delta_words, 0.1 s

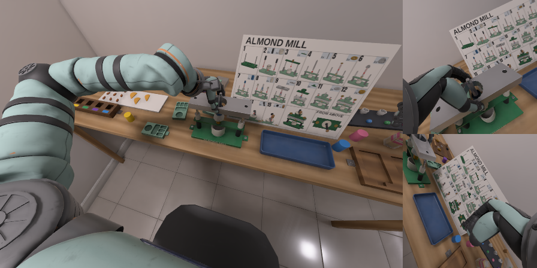R 385 238 165, 0 100 -2, -11 2 99, 0, tips 18 37 68, 14 41 104, 5 37 62. L 37 301 312, 39 92 -10, -29 1 -96, 52, tips 12 -7 104, 19 -72 105, 5 -72 105. Base. Head 17 46. Camera 469, -5 84 55, 100 6 0

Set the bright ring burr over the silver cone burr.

R right 0 tipaway 0t500501500i500501500m500500500 L right 1 near 1 close 15t503467492i499517498m500517496 B500500500
